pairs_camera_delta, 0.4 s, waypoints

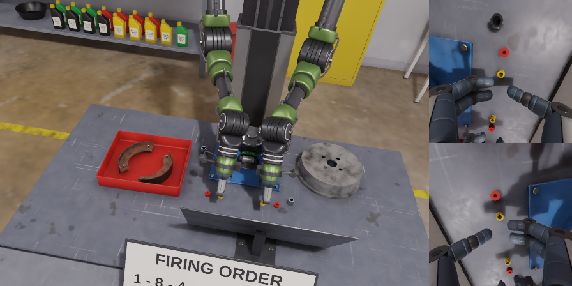R 29 145 1212, -5 70 72, 23 -69 69, 23, tips 0 -21 128, 12 18 130, -12 20 130. L 161 167 1202, -7 70 72, -10 71 -70, 20, tips 0 18 128, 12 -18 130, -12 -19 130. Base. Camera 1821, 7 -74 -67

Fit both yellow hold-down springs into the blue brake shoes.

R: position x=+0 y=+0 z=+0 grip=-1 thumb thumb_x=+0 thumb_y=+1 thumb_z=+1 index index_x=+0 index_y=+1 index_z=+0 middle middle_x=+0 middle_y=-1 middle_z=+1 | L: position x=+0 y=+0 z=+0 grip=+3 thumb thumb_x=+0 thumb_y=+2 thumb_z=+2 index index_x=+0 index_y=+0 index_z=+1 middle middle_x=+0 middle_y=+0 middle_z=+1 | base forward=+0 left=+0 turn_left=+0.0
